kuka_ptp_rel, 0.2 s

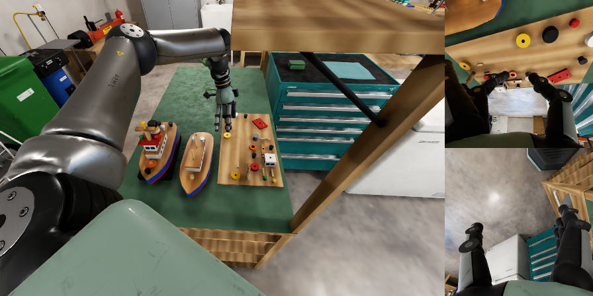R joints 1 130 10 126 -70 38 46, 379 -395 1134, 0 1 -100, 0 100 1, 126, tips 0 -75 145, 23 74 147, 0 74 147, -23 74 147. L joints 107 38 -122 60 -70 37 -55, 650 338 982, 0 -28 -96, 98 18 -6, 33, tips 0 26 145, 23 -103 129, 0 -24 147, -23 -98 133. Torso joints 741. Base. Head 33 48. Camera 121 43 1465, 56 36 -75, 54 -84 0

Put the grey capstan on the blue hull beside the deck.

R: PTP_REL {A1 0.09, A2 -0.01, A3 0.00, A4 0.08, A5 -0.03, A6 0.01, A7 0.04}
L: PTP_REL {A1 -3.36, A2 -6.57, A3 0.50, A4 -5.98, A5 1.46, A6 0.22, A7 3.08}
L: GRIP(33.4)
